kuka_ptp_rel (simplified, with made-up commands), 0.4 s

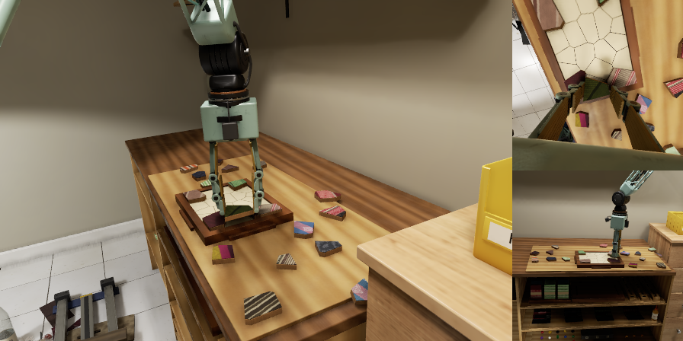R joints -50 35 108 0 36 -16, 497 557 878, 0 0 -100, 91 -41 0, 66. Torso joints 35. Base. Camera 229 -177 1230, 38 86 -33, 90 -42 -7

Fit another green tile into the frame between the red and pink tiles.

PTP_REL {A1 -0.14, A2 0.92, A3 0.28, A4 -0.02, A5 -1.24, A6 -0.41}
GRIP(56.4)
